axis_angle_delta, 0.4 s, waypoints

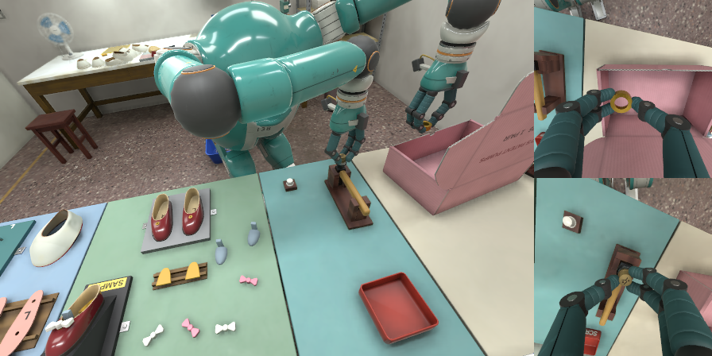R 410 19 112, -1 -1 -100, -2 100 -1, 9, tips 0 -13 145, 12 16 146, -12 12 145. L 488 209 166, 1 0 -100, 26 97 0, 20, tips 0 18 145, 12 -19 146, -12 -18 146. Base. Camera 727 -362 507, -65 33 -69, 54 84 -10

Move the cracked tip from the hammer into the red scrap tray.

right position: 0.0 0.0 2.7; gripper: 0.0; thumb: 0.0 1.0 -0.4; index: 0.0 -1.0 -0.3; middle: 0.0 -0.7 -0.2
left position: 0.0 0.0 0.0; rotation: -0.43 -0.10 0.90 0.2; gripper: 0.4; thumb: 0.0 -1.8 -0.7; index: 0.0 1.6 -0.6; middle: 0.0 1.4 -0.5
base: -0.1 0.0 0.0
